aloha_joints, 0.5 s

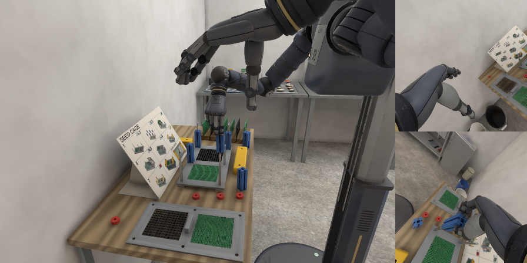R joints 33 21 -47 105 61 -80 -35, 422 5 274, 0 0 -100, 0 100 0, 24, tips 15 26 124, 23 65 125, 6 64 126, -10 43 56, -22 42 51. L joints -60 60 89 122 104 -66 -14, 360 470 551, 29 -9 -95, -91 27 -30, 96, tips 15 12 123, 21 -106 124, 4 -106 125, -13 -107 122, -28 -104 102. Torso joints 909. Base. Camera 305 863 647, 22 -89 -40, -97 -22 -3
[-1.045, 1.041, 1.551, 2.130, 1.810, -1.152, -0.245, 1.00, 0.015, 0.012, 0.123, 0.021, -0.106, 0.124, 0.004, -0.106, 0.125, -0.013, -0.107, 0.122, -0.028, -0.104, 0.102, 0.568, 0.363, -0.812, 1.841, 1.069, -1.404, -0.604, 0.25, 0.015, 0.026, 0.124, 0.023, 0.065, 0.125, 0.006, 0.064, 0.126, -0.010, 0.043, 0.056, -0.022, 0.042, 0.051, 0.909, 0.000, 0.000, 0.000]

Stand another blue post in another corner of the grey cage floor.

[-1.045, 1.042, 1.550, 2.128, 1.810, -1.151, -0.246, 1.00, 0.015, 0.012, 0.123, 0.021, -0.106, 0.124, 0.004, -0.106, 0.125, -0.013, -0.107, 0.122, -0.028, -0.104, 0.102, 0.550, 0.372, -0.824, 1.848, 1.049, -1.369, -0.647, 0.10, 0.016, 0.047, 0.118, 0.023, 0.057, 0.122, 0.005, 0.051, 0.120, -0.010, 0.043, 0.056, -0.021, 0.041, 0.052, 0.909, 0.000, 0.000, 0.000]
